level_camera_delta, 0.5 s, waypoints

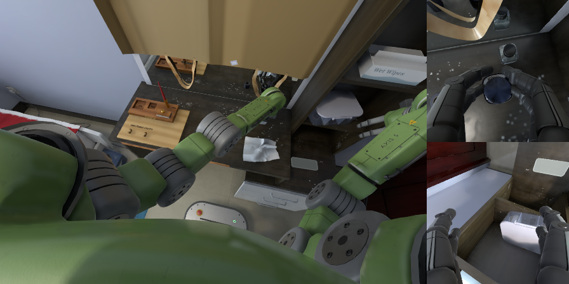R 595 472 293, 46 84 29, -88 46 9, 126, tips 18 -74 147, 18 74 147, -18 74 147, -18 -74 147. L 277 701 535, 21 87 45, 91 0 -42, 12, tips 18 13 147, 18 -15 147, -18 -28 148, -18 28 147. Base. Camera 766, 0 89 45, 100 0 0

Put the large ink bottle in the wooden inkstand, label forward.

R500500500 L498486500500500500498t500500500i500502500m500518495r500482495 B500500500
